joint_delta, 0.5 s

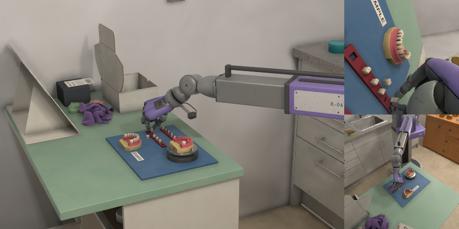R joints 37 87 206 13 -39 -66, 728 -492 41, 11 -56 -82, 98 19 0, 0, tips 15 40 123, 19 59 121, 6 37 88, -8 31 78, -18 32 70. Torso joints 599. Base. Camera 889 1336 812, -12 -92 -37, -99 14 -2

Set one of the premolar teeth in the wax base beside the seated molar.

R492521495456482563500t500507498i500496499m500499500r500500500l501500500 B500500500
